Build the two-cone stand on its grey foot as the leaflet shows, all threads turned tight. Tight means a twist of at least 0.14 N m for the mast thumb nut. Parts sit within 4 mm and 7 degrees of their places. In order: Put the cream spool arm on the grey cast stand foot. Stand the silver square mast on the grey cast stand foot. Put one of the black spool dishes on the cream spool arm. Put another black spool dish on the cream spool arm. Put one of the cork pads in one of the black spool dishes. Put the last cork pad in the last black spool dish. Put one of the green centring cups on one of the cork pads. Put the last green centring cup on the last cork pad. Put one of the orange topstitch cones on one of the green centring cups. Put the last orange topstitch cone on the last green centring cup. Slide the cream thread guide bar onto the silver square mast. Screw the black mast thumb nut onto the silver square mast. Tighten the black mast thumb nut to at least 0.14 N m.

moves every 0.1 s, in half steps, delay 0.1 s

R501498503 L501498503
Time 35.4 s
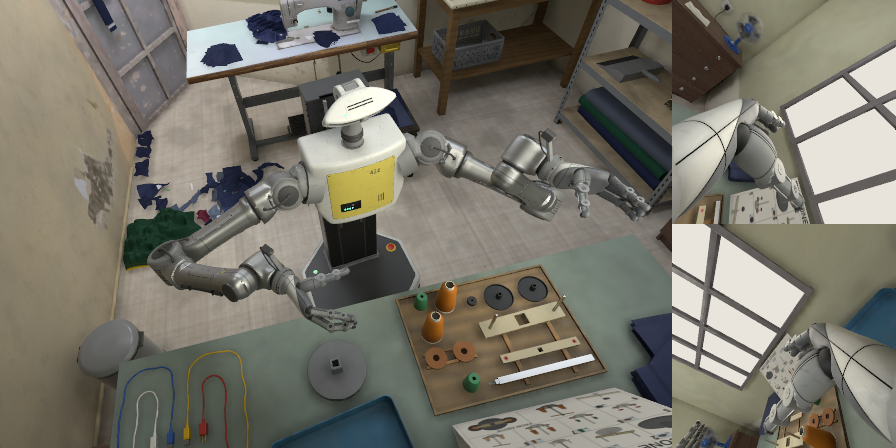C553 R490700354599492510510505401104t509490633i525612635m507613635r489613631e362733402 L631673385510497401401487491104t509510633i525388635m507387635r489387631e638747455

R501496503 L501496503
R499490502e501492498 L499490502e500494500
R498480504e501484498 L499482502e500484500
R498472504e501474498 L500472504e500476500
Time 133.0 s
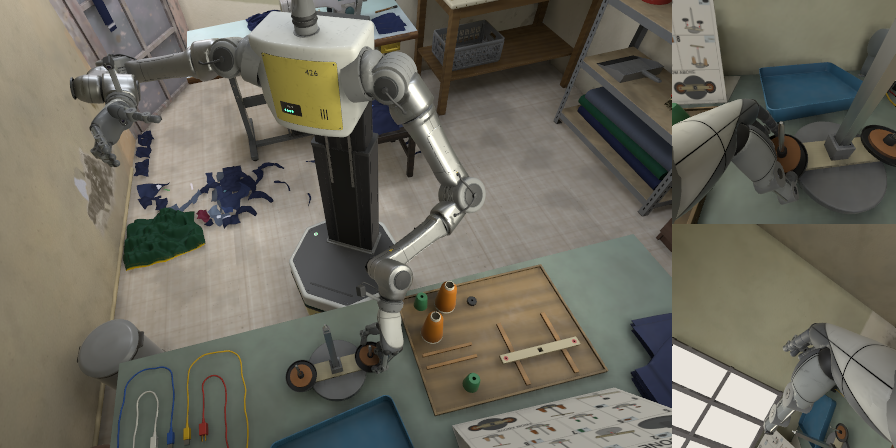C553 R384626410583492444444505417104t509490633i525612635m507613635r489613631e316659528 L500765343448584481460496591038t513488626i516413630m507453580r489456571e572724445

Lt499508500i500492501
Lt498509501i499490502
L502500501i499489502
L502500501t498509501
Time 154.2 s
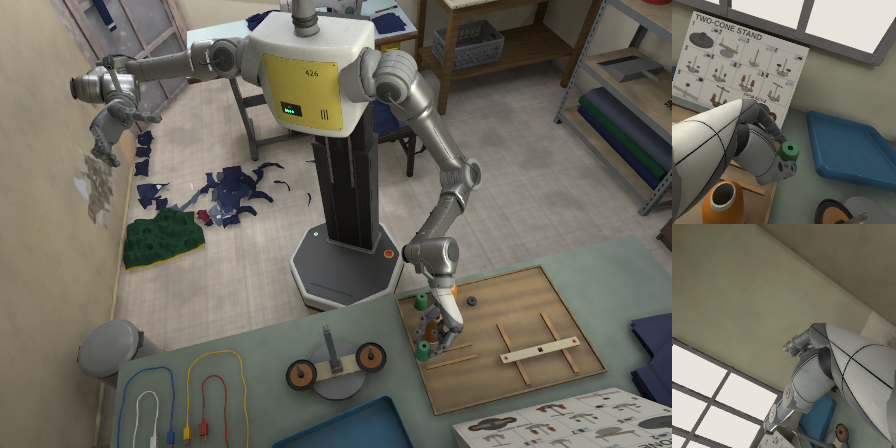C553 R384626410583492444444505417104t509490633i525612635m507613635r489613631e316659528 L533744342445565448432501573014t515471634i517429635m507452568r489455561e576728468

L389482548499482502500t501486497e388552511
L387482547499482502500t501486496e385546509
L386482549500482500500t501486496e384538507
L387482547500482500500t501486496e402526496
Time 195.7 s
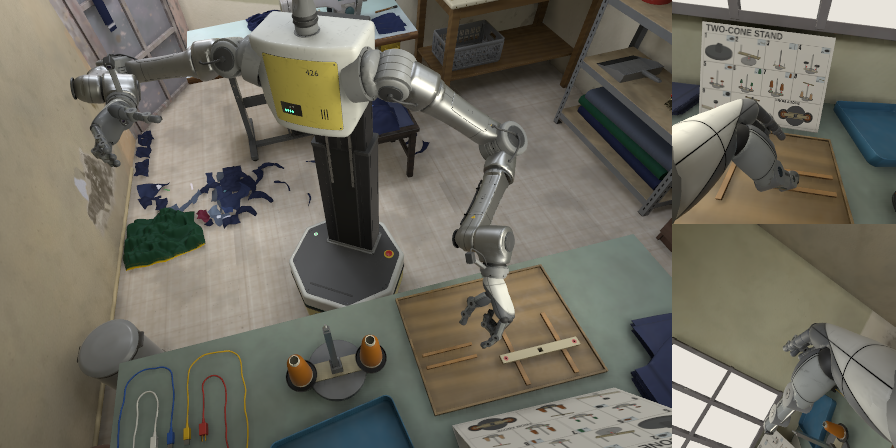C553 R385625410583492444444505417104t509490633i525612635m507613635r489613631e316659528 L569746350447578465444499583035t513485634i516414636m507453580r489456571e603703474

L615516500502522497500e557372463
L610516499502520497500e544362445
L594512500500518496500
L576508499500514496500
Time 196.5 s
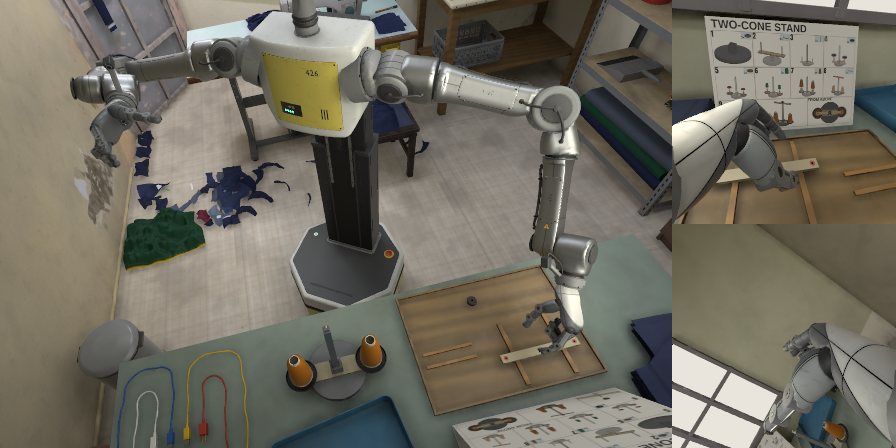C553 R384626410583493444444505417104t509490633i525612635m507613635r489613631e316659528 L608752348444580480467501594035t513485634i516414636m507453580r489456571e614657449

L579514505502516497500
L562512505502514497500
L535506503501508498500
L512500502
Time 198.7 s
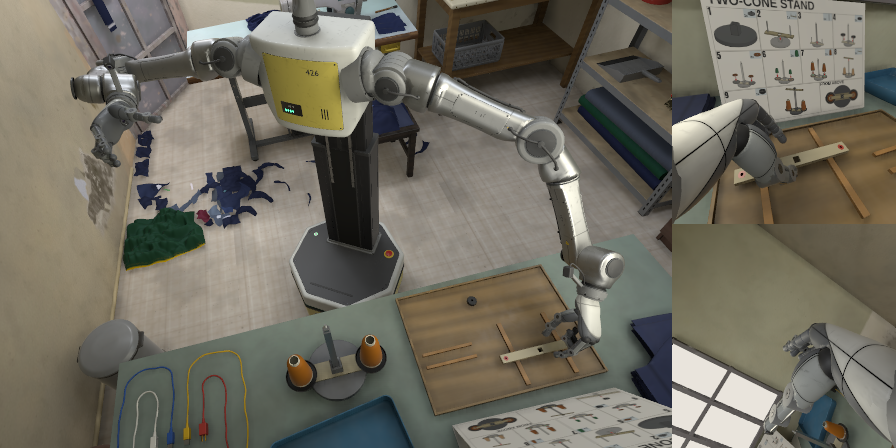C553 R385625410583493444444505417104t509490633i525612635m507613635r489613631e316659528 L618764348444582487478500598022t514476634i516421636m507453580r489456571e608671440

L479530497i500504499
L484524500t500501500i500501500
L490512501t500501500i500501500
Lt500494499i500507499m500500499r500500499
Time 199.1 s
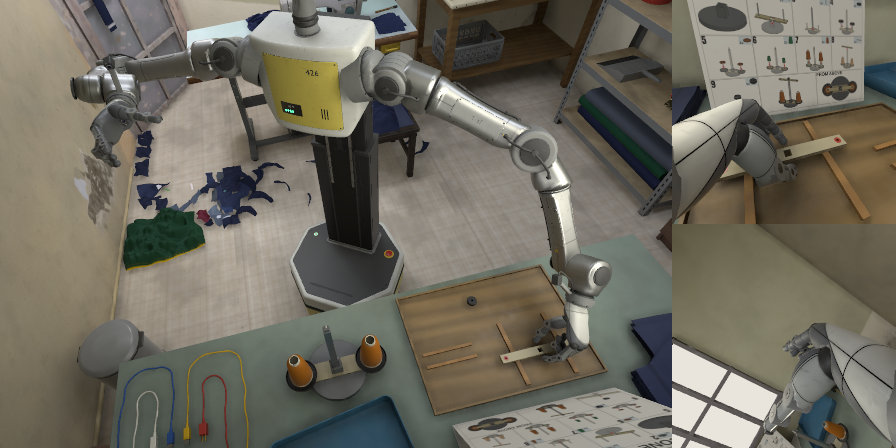C553 R385625410583493444444505417104t509490633i525612635m507613635r489613631e316659528 L614770347444582487478500598021t514476634i517424635m507453580r489456571e606677439

Lt500498500i499500500m500499500r500500501
Lr500500501
Li500499501m500500501
L499498502t500497500i500505500
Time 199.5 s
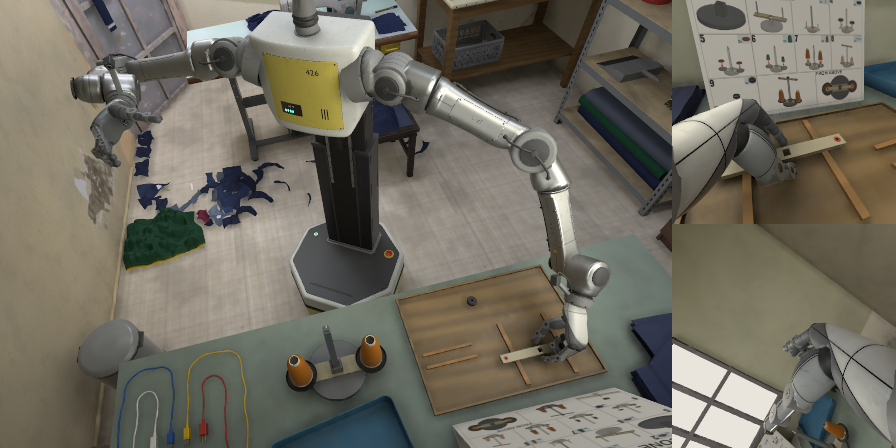C553 R385625410583493444444505417104t509490633i525612635m507613635r489613631e316659529 L614770347444582487478500598019t515474634i516425636m507453580r489456572e606677439

Lt501496501i500506500
Lt501496500i500507499
Lt501496500i501506500
Lt501495500i501506500
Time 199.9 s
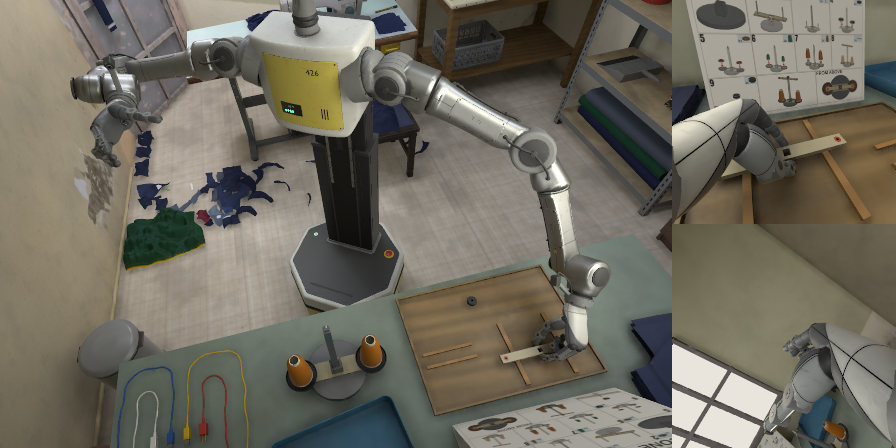C553 R385625410583493444444505417104t509490633i525612635m507613635r489613631e316659528 L614771347444582487478500598012t515470634i516431635m507453580r489456572e606678439

Li500499500
Lt500496499i500506498r500500499
Lt501488496i502514495m500500497r500500497
Lt502481493i504522492
Lt502480493m500500496r500500497
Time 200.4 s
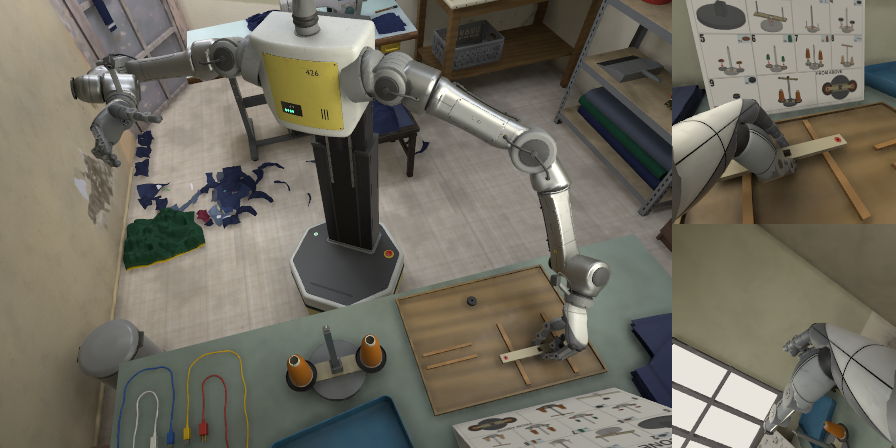C553 R385625410583493444444505417104t509490633i525612635m507613635r489613631e316659528 L614771347444582487478500598008t515468634i517434635m507453580r489456570e606678439

Lt502479493i503521492m500500497r500500497
Lt502480493m500500497r500500497
Lt502480493m500500497r500500497
Lt502480493m500500497r500499497
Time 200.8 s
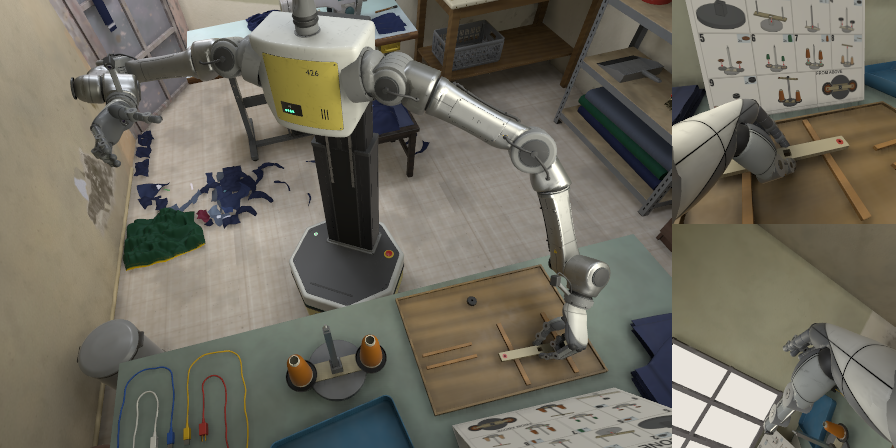C553 R385625410583493444444505417104t509490633i525612635m507613635r489613631e316659529 L614771347444582487478500598007t516467634i517435635m507453575r489456566e606678439

Lt502480493m500500497r500499497
R498494503 L498490503t502480493m500500497r500499497
R498480503e499484497 L498478503t502480493m500500497r500499497e501480498
R500464504e499468497 L501460503t502480494m500500497e499464497
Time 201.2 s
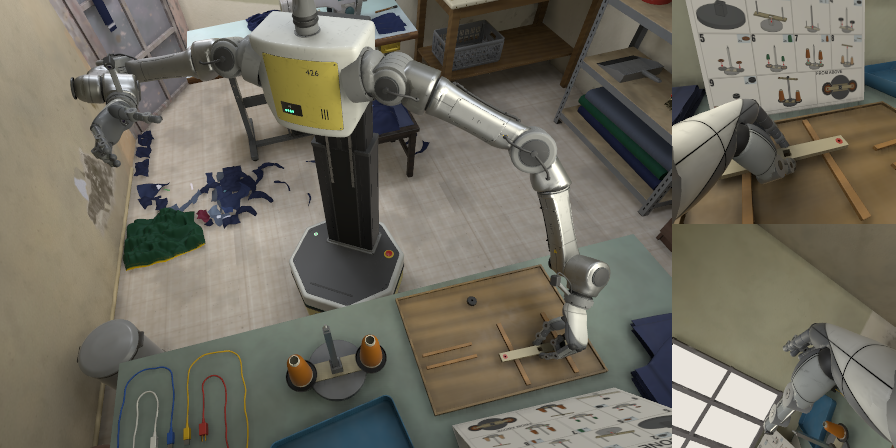C553 R385625410583493444444505417104t509490633i525612635m507613635r489613631e316659528 L613770347444582487478500598007t516467634i517435635m507453572r489455563e606677439

R499450506e499454497 L499446502t502480494m500499498r500499499e501450498
R497448505e500454496 L498444503t502480494m500499498e504448500
R498452503e500458496 L498450503t502479493m500499499e502454501
R498456503e500460496 L498454503t502479493e498460499
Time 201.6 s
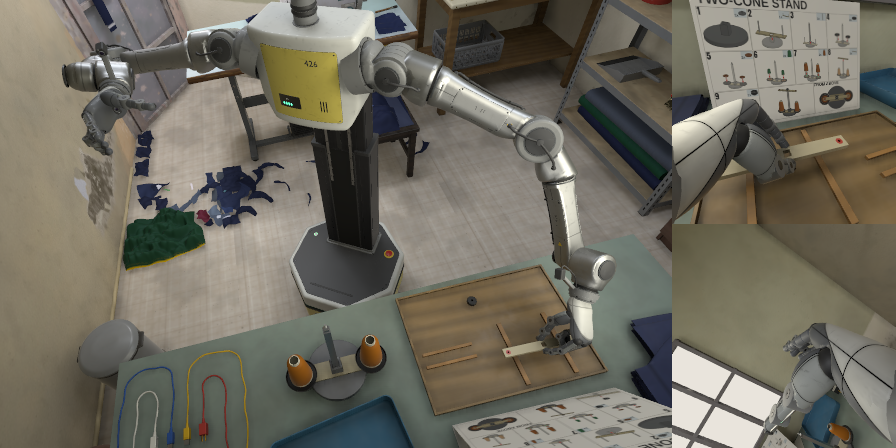C553 R385616410583493444444505417104t509490633i525612635m507613635r489613631e316650528 L613761347444582487478500597008t516468634i517436635m507452568r489454561e607668439

R498458503e501460498 L499456502t502479493e497460498
R498458503e501458498 L499454502t502479493e499458497
R498460503e499462497 L498456503t502479493e499462497
R498464503e501464498 L500462504t502479493e497466498
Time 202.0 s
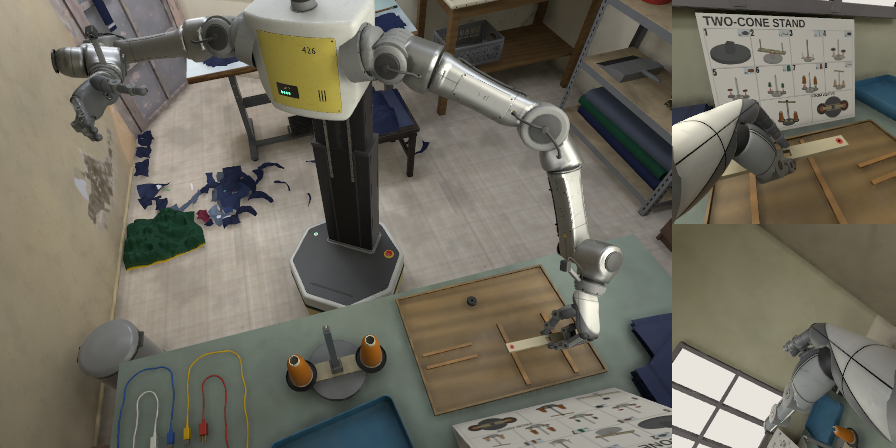C553 R385607410583493444444505417104t509490633i525612635m507613635r489613631e316641528 L614752347444582487478500598008t516468634i517436635m507452568r489454561e607659439

R497474505e502472501 L500474504t502479493e491478495
Re500488500 Lt502479493e493492496
L497496501t502479493
Lt502479493
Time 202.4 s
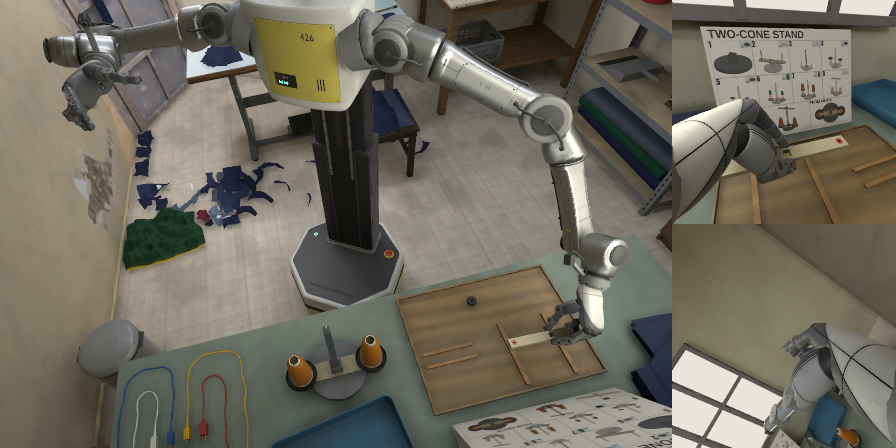C553 R385602410583493444444505417104t509490633i525612635m507613635r489613631e316635529 L614747347444582487478500598008t516468634i517436635m507452568r489454561e606654439

Lt502479493
R500498504 Lt502479493
L498484503t502479493
L495456504t502479493
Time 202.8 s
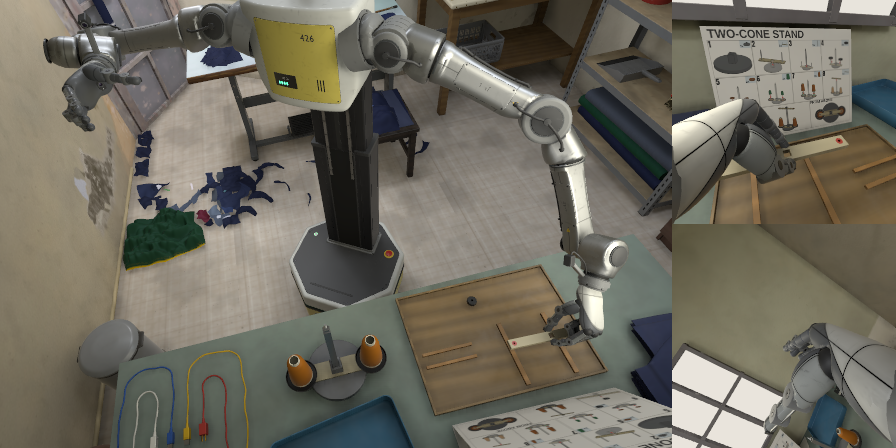C553 R385602410583493444444505417104t509490633i525612635m507613635r489613631e316636528 L614747347444582487478500598008t516468634i517436635m507452568r489454561e606654439

L486430501t502479493
L463416500t502479493
L436418499t502479493
L414428498t502479493
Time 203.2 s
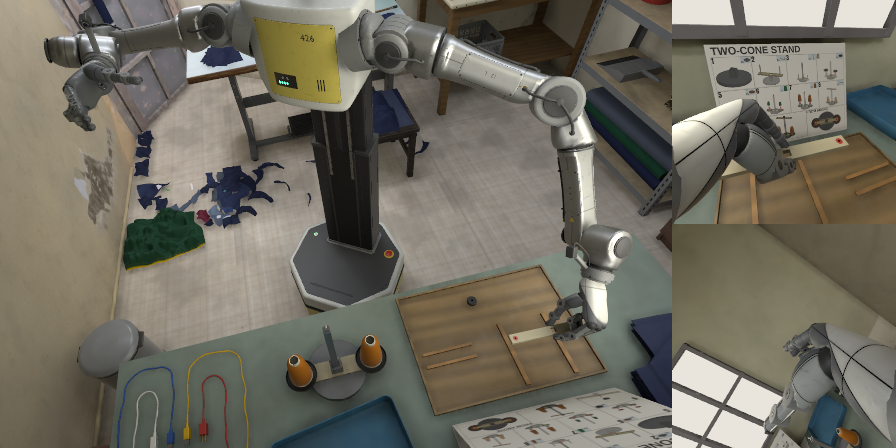C553 R385602410583493444444505417104t509490633i525612635m507613635r489613631e316636528 L610736347444582487477500597008t516468634i517436635m507452568r489454561e610642442

L402444498t502479493
L396454497500500500500t501479493
L395458496t501479493
L395460496t501479493
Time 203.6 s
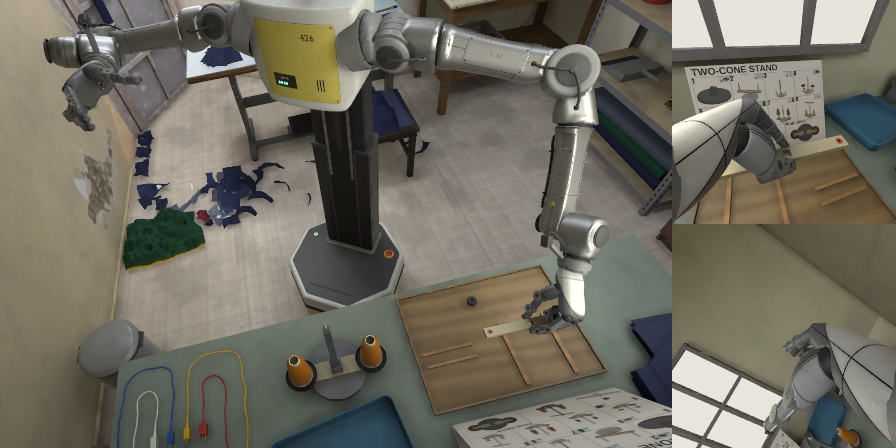C553 R385602410583492444444505417104t509490633i525612635m507613635r489613631e316636528 L591724345444582487477500597008t516468634i517436635m507452568r489454561e614631447

L397458496t501479493
L395456495t501479493
L395456495t501479493e495532497
L395458495t501479493e491532488
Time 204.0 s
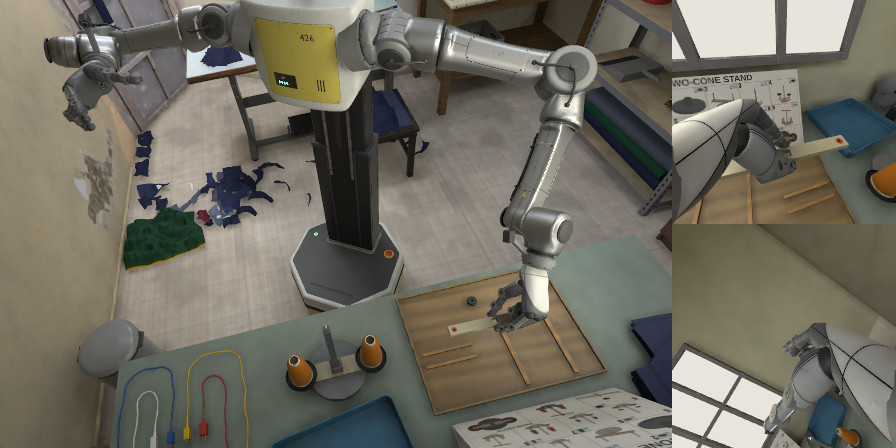C553 R385602410583493444444505417104t509490633i525612635m507613635r489613631e316636528 L570716344445582487477500597008t516468634i517436635m507452568r489454561e615637452

L395460496t501479493e487536482
L395460496t501479493e483536472
L395458495t501479493e480534466
L397458496499500502500t501479493e477534462
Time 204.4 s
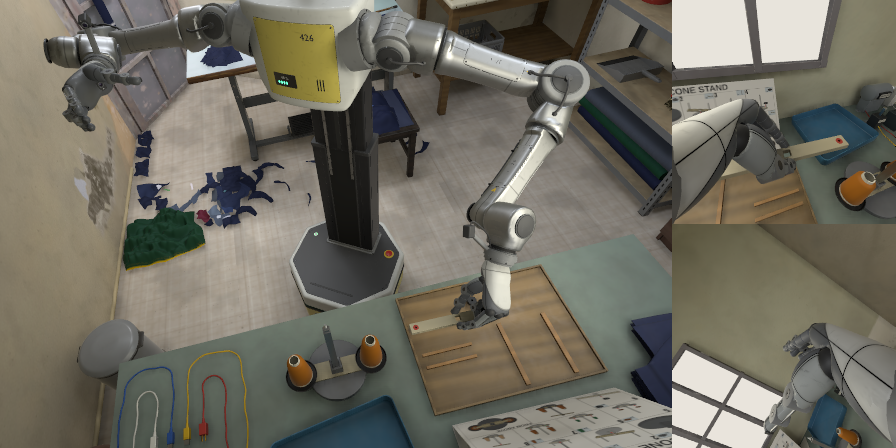C553 R385602410583493444444505417104t509490633i525612635m507613635r489613631e316636528 L551710343445582487477500597008t516468634i517436635m507452568r489454561e613645449

L397460496t501479493e471536454
L396460497t501479493e466536447
L395458495t501479493e460536441
L397460496t501479493e453540440
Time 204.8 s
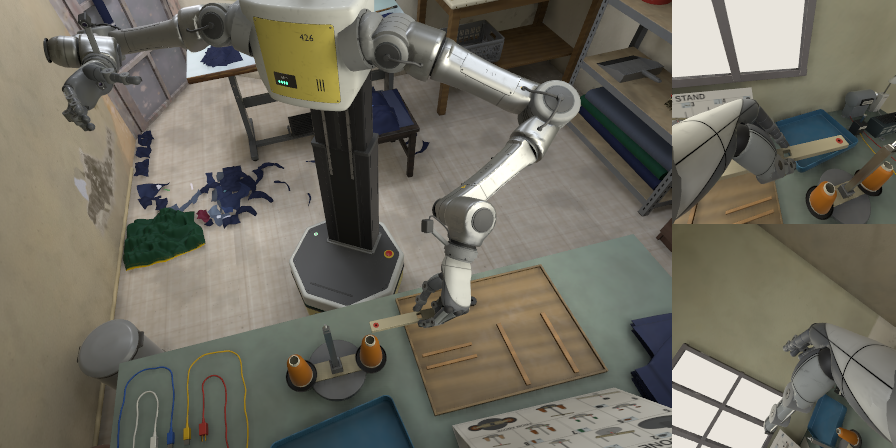C553 R385602410583493444444505417104t509490633i525612635m507613635r489613631e316636528 L530702341444582486477500597008t516468634i517436635m507452568r489454561e607652440

L397458496t501479493e446534433
L397460496500500500500t501479493e440532430
L396460497t501479493
L395462496t501479493
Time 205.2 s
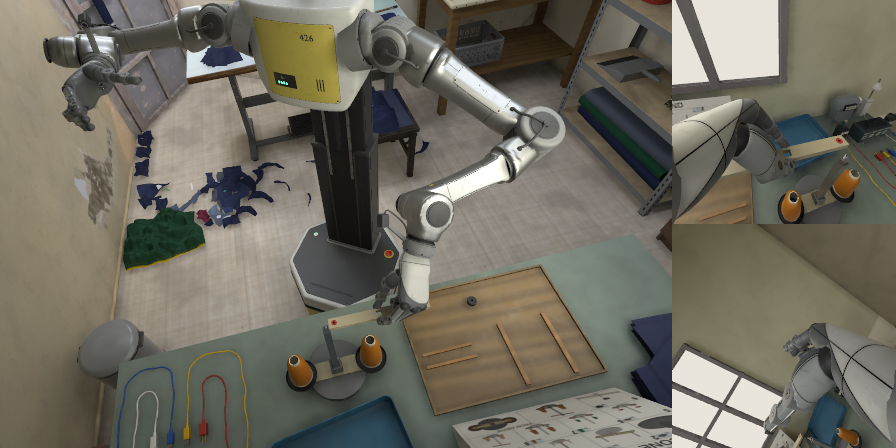C553 R385602410583492444444505417104t509490633i525612635m507613635r489613631e316636528 L505693339444582486477500597008t516468634i517436635m507452568r489454561e597659428

L399474496t501479493
L408500497t501479493
L429524497t501479493
L462538499t501479493e459532487
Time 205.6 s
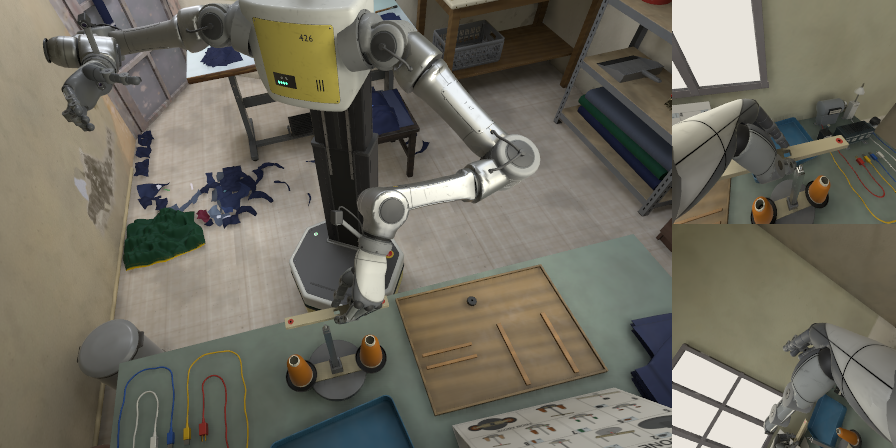C553 R384602410583492444444505417104t509490633i525612635m507613635r489613631e316636528 L484689338444582487477500597008t516468634i517436635m507452568r489454561e582667415

L487534502t501479493e484520500
L503522504t501479493
Lt501479493
Lt501479493
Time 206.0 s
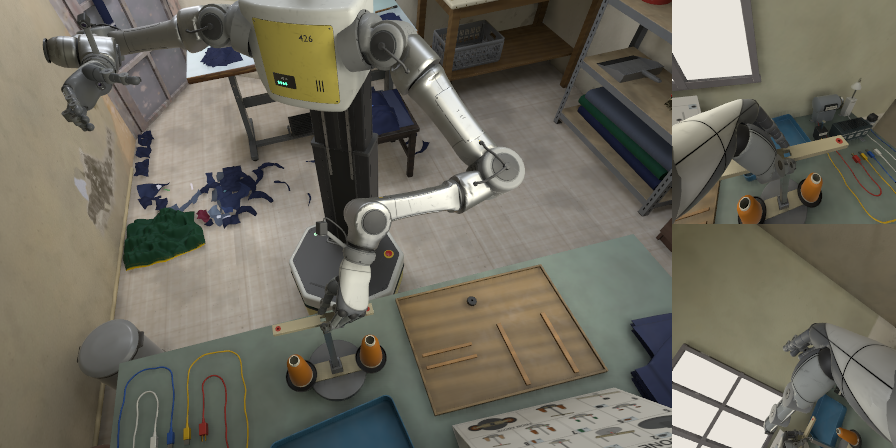C553 R384602410583492444444505417104t509490633i525612635m507613635r489613631e316636529 L479695338444582487477500597008t516468634i517436635m507452568r489454561e577672414

L502498501500498500500t501479493
Lt501479493
Lt501479493
Lt501479493
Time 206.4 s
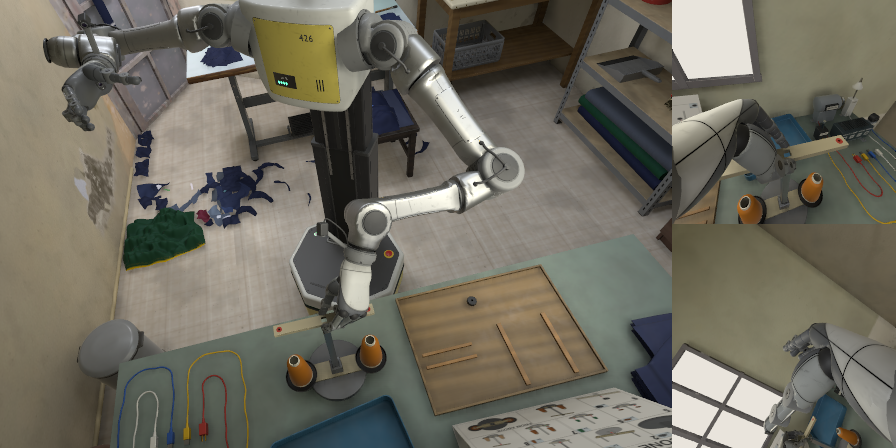C553 R384602410583492444444505417104t509490633i525612635m507613635r489613631e316636529 L479696337444582486476500597008t516468634i517436635m507452568r489454561e577672414

Lt501479493
L503498504t501479493
L503498502t501479493
L503498502t501479493
Lt501479493
